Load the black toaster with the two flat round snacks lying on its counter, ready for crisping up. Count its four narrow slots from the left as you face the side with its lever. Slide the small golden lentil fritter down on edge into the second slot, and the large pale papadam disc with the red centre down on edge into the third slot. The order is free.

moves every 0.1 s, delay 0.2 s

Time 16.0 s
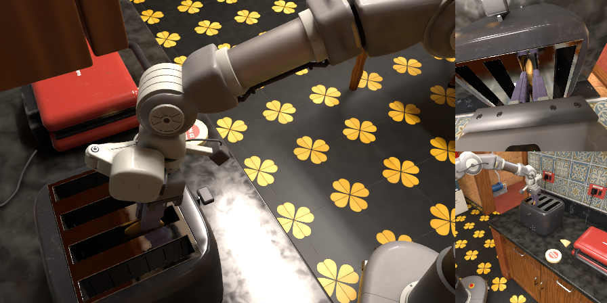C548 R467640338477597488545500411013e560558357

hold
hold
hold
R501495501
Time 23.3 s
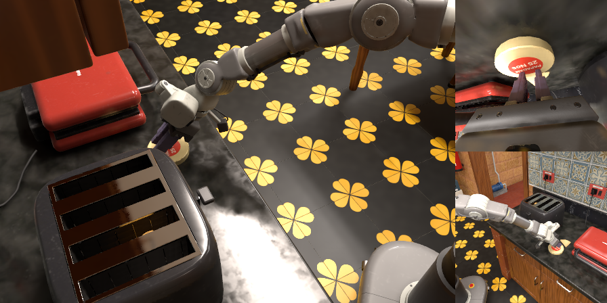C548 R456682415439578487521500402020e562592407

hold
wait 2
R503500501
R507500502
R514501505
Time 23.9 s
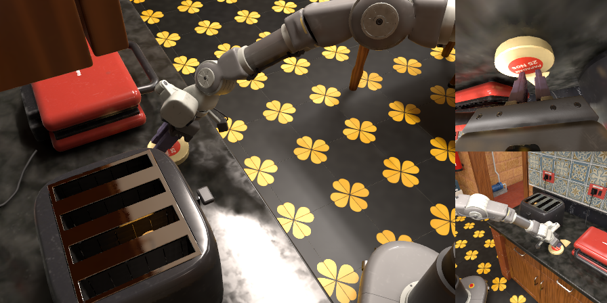C548 R456682415439578487521500402020e562592407

R520501508
R526501511
R530501512
R532501513
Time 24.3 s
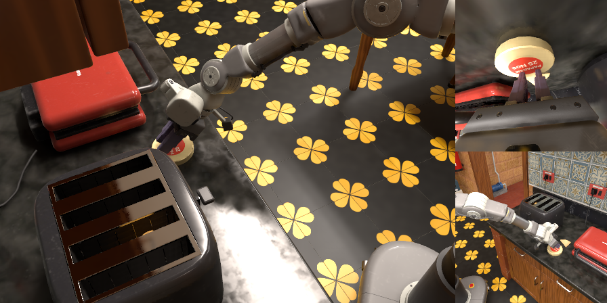C548 R459682417439578487521500402020e563587411

R533501513
R533501513
R532501512
R530501511
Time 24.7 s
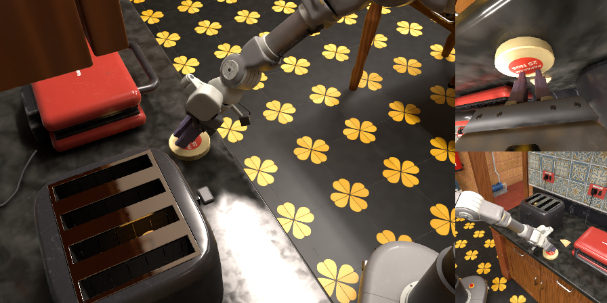C548 R470682421438578487520500402020e569580422

R526501510
R520501508
R514501505
hold
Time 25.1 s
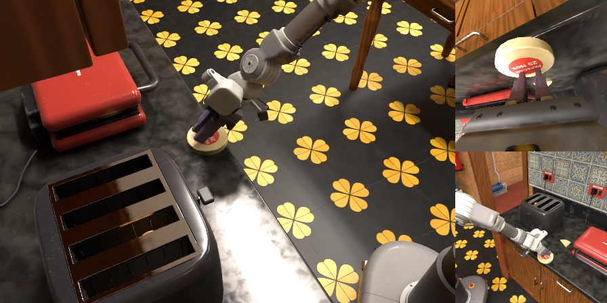C548 R481682425438578487521500402020e577576432

R504501501
hold
hold
hold
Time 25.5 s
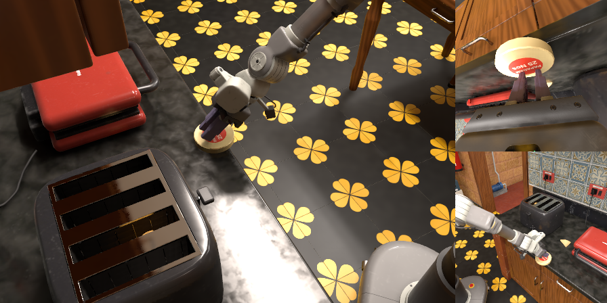C548 R483682426438578487521500402020e578576434

R501497500498501500500
R501494500494502500500
R503489501489503501500
R506486502484505502500
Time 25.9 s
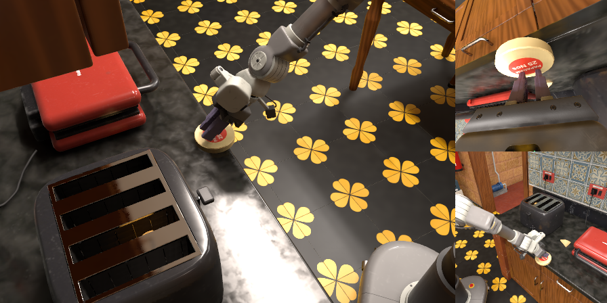C548 R484682426439578486520499402020e579576434

R510486504480506502500
R512487506478506503514
R514489507477506503500
R515491508477507503500
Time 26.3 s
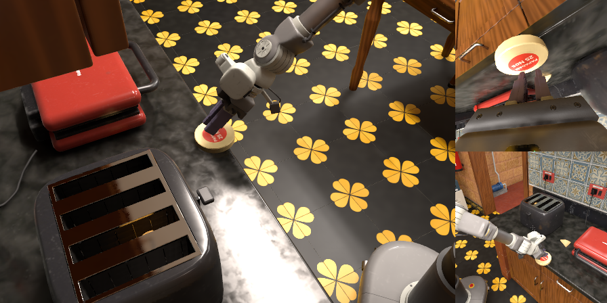C548 R486678427436573476514480403020e585577440

R517494509477507503500
R517496508477507503500
R517498509477507503500
R517499509477507503500
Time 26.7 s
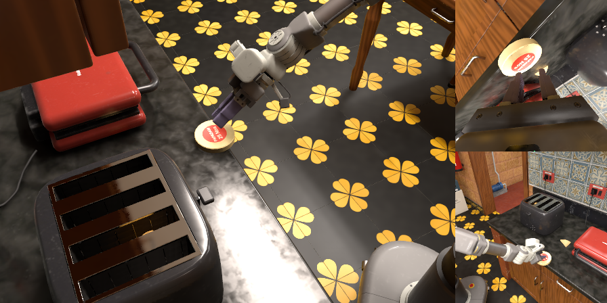C548 R491675430432563462507455411034e596584449

R518501509477507503500
R518502508477507503500
R517504508478507503500
R516505508478507503500
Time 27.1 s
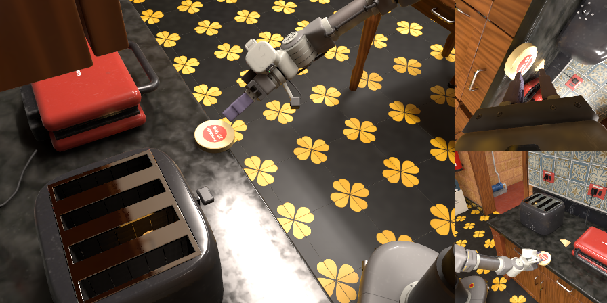C548 R498675433426549453502432427034e607593455

R516507508478507503500
R515509507477507503500e516531498
R513511505477507503500
R509514504478507503500
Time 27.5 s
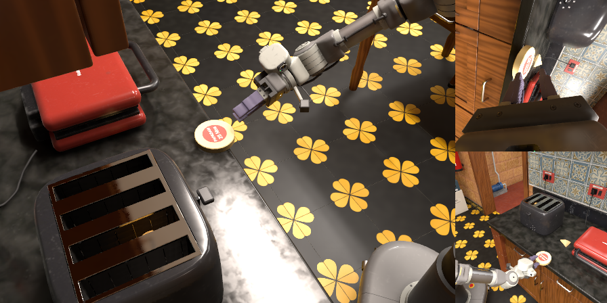C548 R503677436421533449498415448034e615604457

R504516502478507503500
R499516499478507503500
R494515496478507503500
R492514495480506502500e487528481
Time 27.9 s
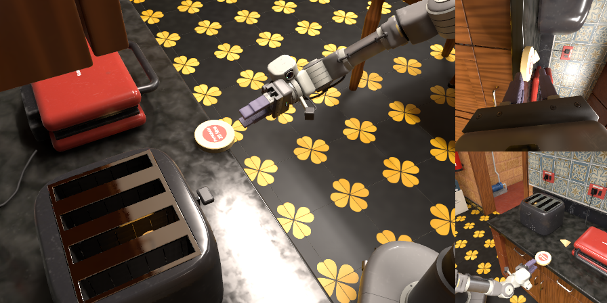C548 R506681438415516449498404473034e619616454

R492511495484505502500e485519484
R492507496489504501500e487511489
R494504497494503501500e491506493
Re494501497
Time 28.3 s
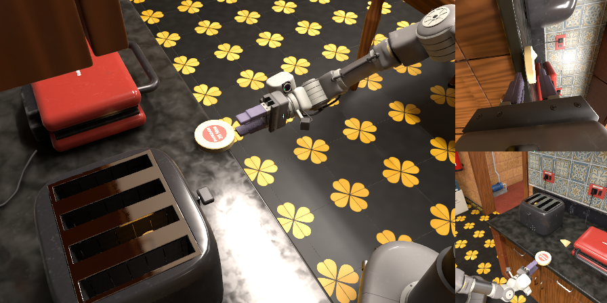C548 R503686436412502453500400496034e615626448

hold
R499499499
hold
hold
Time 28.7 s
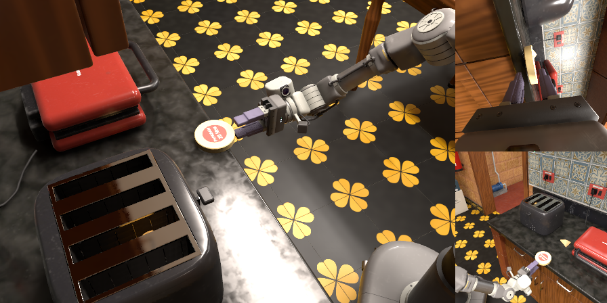C548 R502687436411500454500400500034e612627446

hold
R498499499500500500496
R495499497e492497498
R490499495e486496496
R487499493
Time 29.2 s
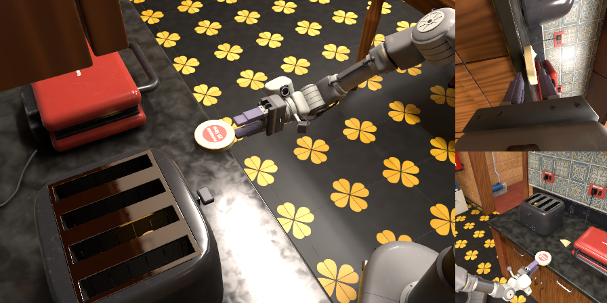C548 R502687435411500454500400500034e612627446

R487499493
R490498495500500500496
hold
hold
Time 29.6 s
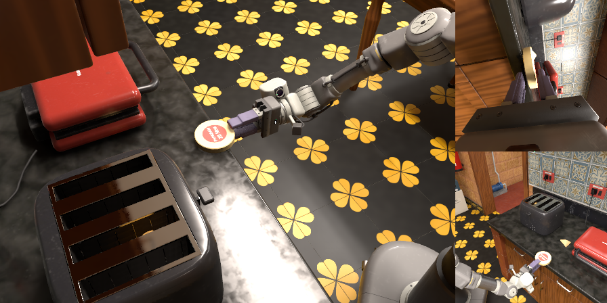C548 R498686433411500454500400500030e608626444

hold
R500500499500500500496
hold
R500500500500500500496
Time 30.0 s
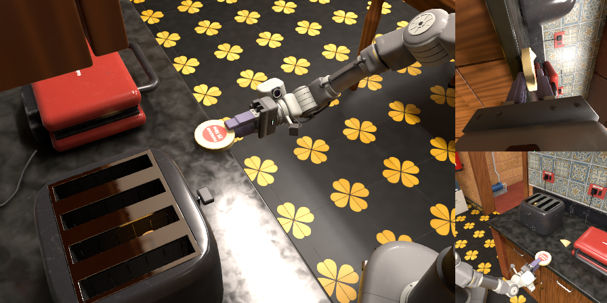C548 R497686433411500454500400500026e607626444

hold
R500499500500500500496
hold
hold
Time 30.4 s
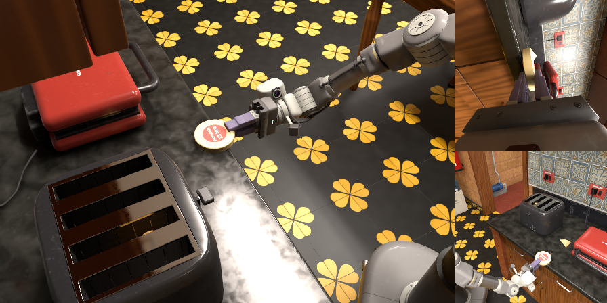C548 R497686433411500454500400500018e607627444

hold
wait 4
R500494499
R499487499
R496474497501500500500
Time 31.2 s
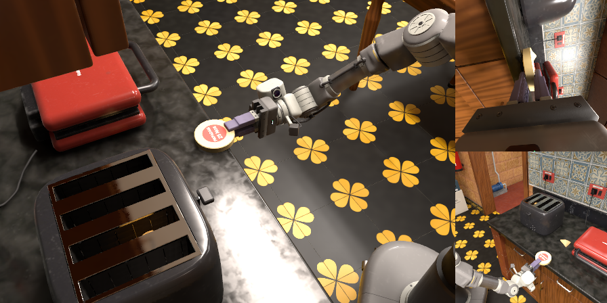C548 R496686432411500454500400500017e607626444

R492464495503499500500
R486456490507496500500
R482452488511494500500
R480452485515491499500
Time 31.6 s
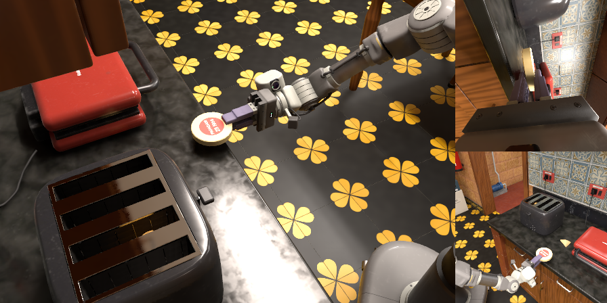C548 R495677431411501454500400498017e608621448

R480453485518490499500
R481454484520490499500
R481455483520490499500
R481455481520490499500
